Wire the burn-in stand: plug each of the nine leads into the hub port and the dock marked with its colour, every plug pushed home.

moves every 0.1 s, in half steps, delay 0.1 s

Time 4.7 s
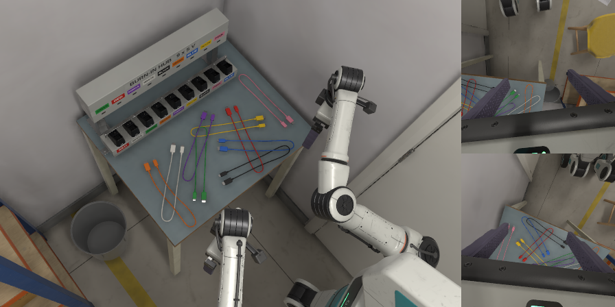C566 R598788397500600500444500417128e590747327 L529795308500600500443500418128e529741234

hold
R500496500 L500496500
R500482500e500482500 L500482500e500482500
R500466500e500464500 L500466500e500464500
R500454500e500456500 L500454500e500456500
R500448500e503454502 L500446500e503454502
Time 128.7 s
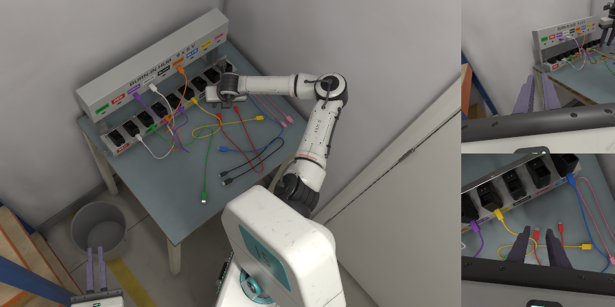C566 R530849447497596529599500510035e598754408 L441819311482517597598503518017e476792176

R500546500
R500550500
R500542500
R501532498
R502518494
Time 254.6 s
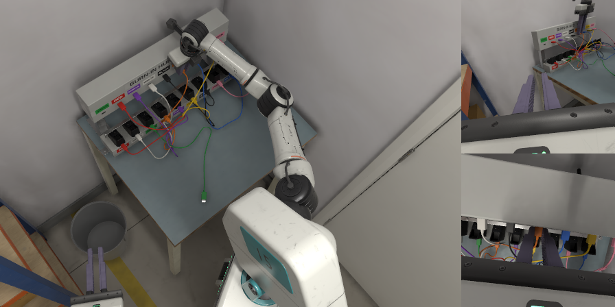C566 R495824466485597517576500565016e564775411 L441819311482516597598504517016e476793176

hold
R490500515507500505500
R495500507505500503500
R499500502503500502500
R501500498502500501500
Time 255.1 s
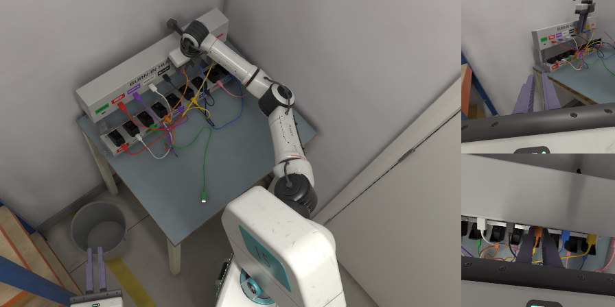C566 R495824466485597518576499565016e565775412 L441819311482516597598504517016e476793176

R502500497
hold
hold
R500500500500500500500
hold
hold
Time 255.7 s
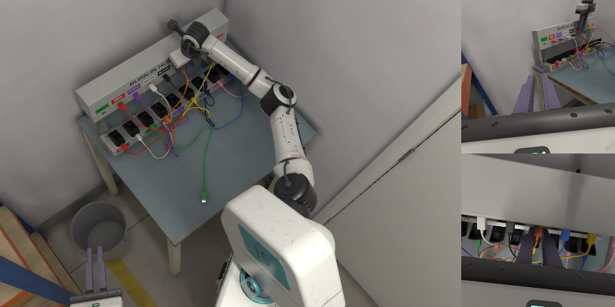C566 R495824466484597519576499565016e566775412 L441819311482516597598503517016e476793176

hold
R501498498500500500513
hold
R502500497498500499500
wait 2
R500500500
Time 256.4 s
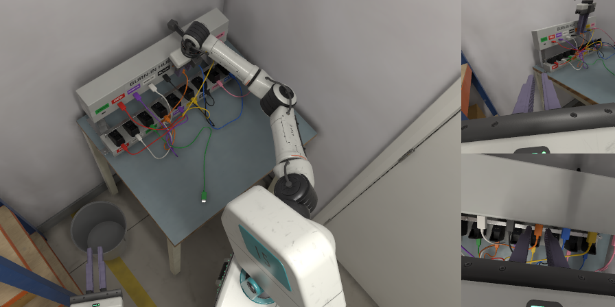C566 R495825465485597518576500565029e566775412 L441819311482517597598504517016e476793176

hold
R500496500
R500494500
R500484500
R500474500
R500466500
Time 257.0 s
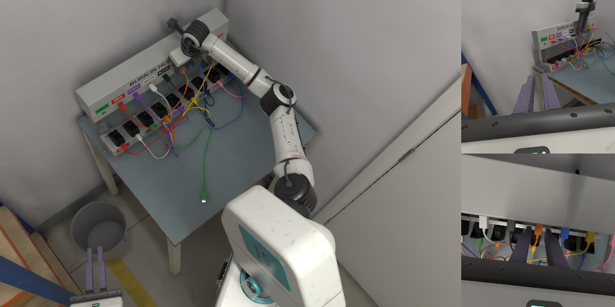C566 R495821465485597518576500565029e566774412 L441819311482516597598504517016e476793176

R500464500
R496472495
R489482487
R469490471
R450496453
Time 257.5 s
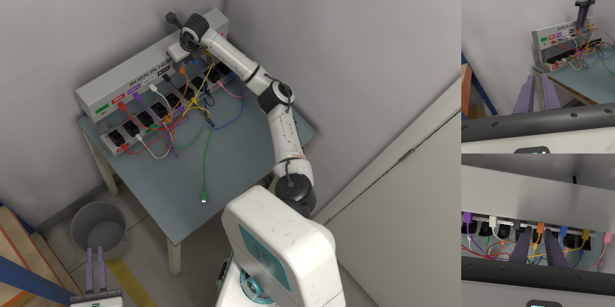C566 R492814462485597518576500565029e563773412 L441819311482517597598504517016e476793176

R436500438
R427502431
R436510438
R450518453
R471518472
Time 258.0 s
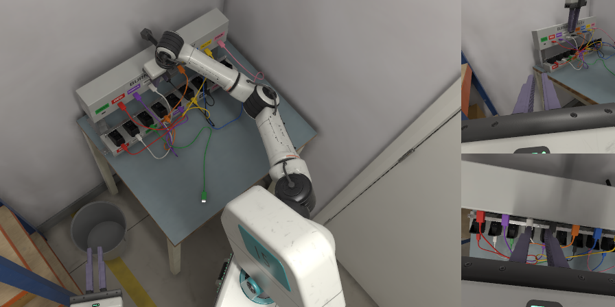C566 R475816446485597519576499565029e552776409 L441819311482516597598503517016e476793176

R486512488
R496506495
hold
hold
R499502504
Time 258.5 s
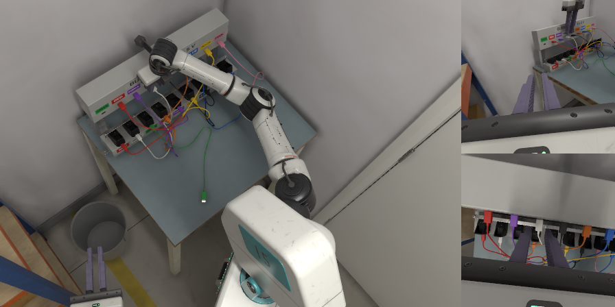C566 R473818444485597519576499565029e551777409 L441819311482516597598504517016e476793176

R497506508
R494514508
R491520509500502503500
R494524505
R498524503500500500500
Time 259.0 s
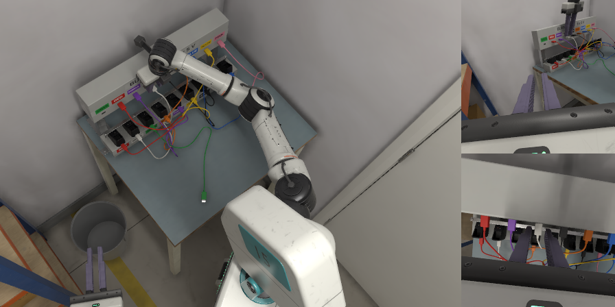C566 R472822446484597519577500564029e550778409 L441819311482517597598503517016e476793176

R499516502
R498510499
hold
hold
R500500500500500500471
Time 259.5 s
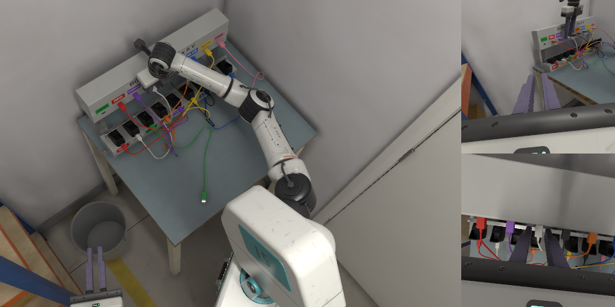C566 R472825446484597519577500564029e550779408 L441819311482516597598504517016e476793176

hold
hold
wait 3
R497500505502500501500
R494500508503500502500
R491500513
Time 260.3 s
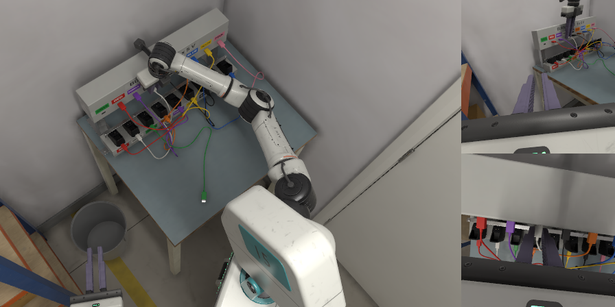C566 R472825446484597519576500565016e550779408 L441819311482516597598504517016e476793176

R488500516
R486500520504500505500
R486500520505500506500
hold
hold
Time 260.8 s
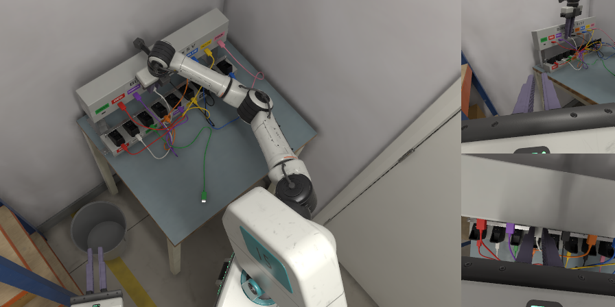C566 R471825446485597518576500565016e549779408 L441819311482516597598504517016e476793176

R491500513505500503500
R495500507
R499500502503500502500
R503500500502500501500
R502500497500500500500
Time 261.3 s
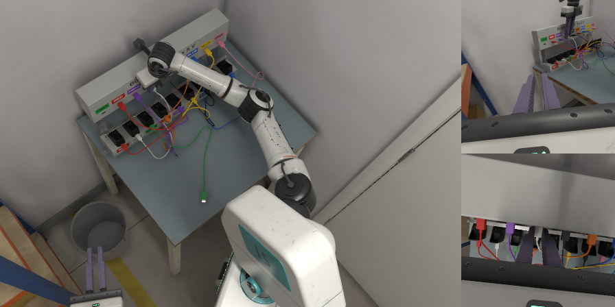C566 R471825446484597519576500565016e550779408 L441819311482517597598503517016e476793176

hold
hold
R500500500500500500500
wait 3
R501500498500500500510
R503500500500500500508
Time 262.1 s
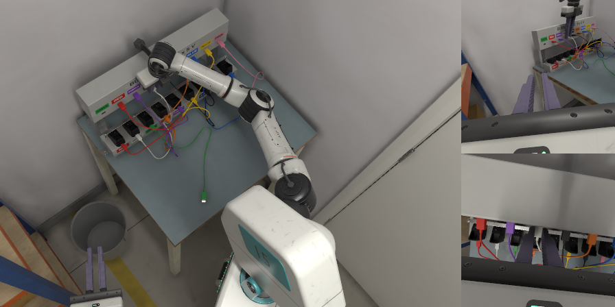C566 R471825446484597519576500565016e550779408 L441819311482517597598503517016e476793176

R504500498
hold
R498500499
hold
R500498500
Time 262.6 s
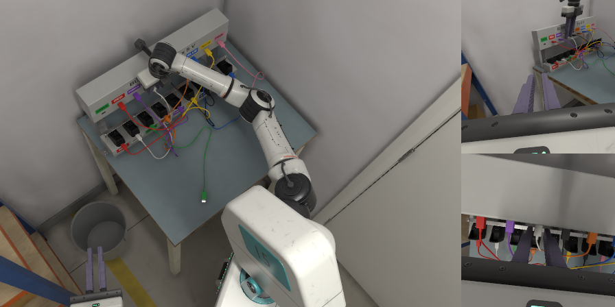C566 R472825446484597519576500565024e551779408 L441819311482517597598503517016e476793176

R502492497
R506484492
R512474486498498499500
R519468477498490499500
R525474461500472500500
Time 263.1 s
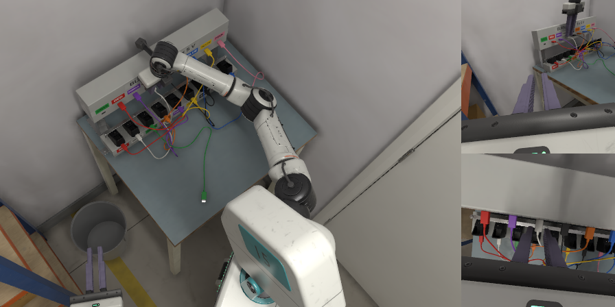C566 R474819443484597518574500567024e554778409 L441819311482516597598503517016e476793176

R532488444498454499500
R543496430497438498500
R548500419498426496500
R550500413500420497500
R550502413498418496500
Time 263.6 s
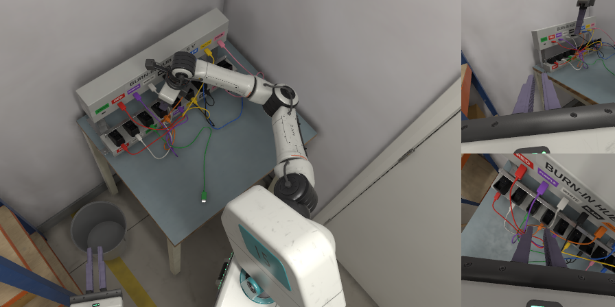C566 R486818424478597507524499597024e572775412 L441819311482516597598503517016e476793176

R550502413498418496500
R550510413498418496500
R550522413498418496500
R550538413498420496500
R550556413500420497500
